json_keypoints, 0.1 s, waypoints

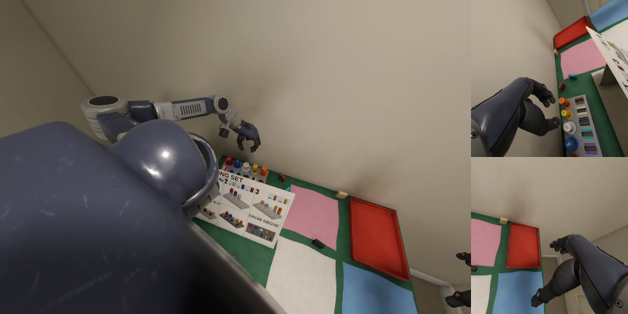R 461 -239 376, 0 0 -100, 100 0 0, 96, tips 15 -12 123, 21 106 124, 4 106 125, -13 107 122, -28 104 102. L 399 384 284, 0 0 -100, -76 66 0, 27, tips 15 -26 125, 24 -67 125, 7 -67 126, -10 -40 66, -21 -39 60. Base. Head 52 52. Camera 79 60 804, 38 48 -79, 79 -62 0
{"right": {"points": [461.1, -239.1, 496.3, 402.8, -239.0, 376.5, 518.8, -239.0, 376.2], "thumb": [14.9, -12.0, 123.1], "index": [21.1, 105.6, 124.2], "middle": [3.9, 106.3, 125.3], "ring": [-12.5, 106.7, 121.6], "little": [-28.2, 104.4, 102.2]}, "left": {"points": [398.7, 383.1, 404.0, 380.9, 399.0, 284.1, 416.4, 368.3, 283.9], "thumb": [14.7, -25.5, 124.7], "index": [23.9, -67.5, 125.4], "middle": [6.6, -67.5, 125.5], "ring": [-9.7, -40.2, 66.2], "little": [-21.5, -38.8, 59.6]}, "base": [0.0, 0.0, 0.000], "head": [0.906, 0.909]}

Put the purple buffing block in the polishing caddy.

{"right": {"points": [461.3, -239.2, 497.1, 403.2, -239.1, 377.2, 519.2, -239.1, 377.1]}, "left": {"points": [410.1, 356.0, 425.3, 391.6, 371.4, 305.4, 428.2, 341.3, 305.2], "thumb": [14.8, -25.3, 124.8], "index": [23.9, -67.2, 125.3], "middle": [6.6, -66.8, 125.5], "ring": [-9.8, -40.2, 66.2], "little": [-21.3, -38.7, 59.7]}, "base": [0.3, 0.1, 0.000], "head": [0.900, 0.907]}
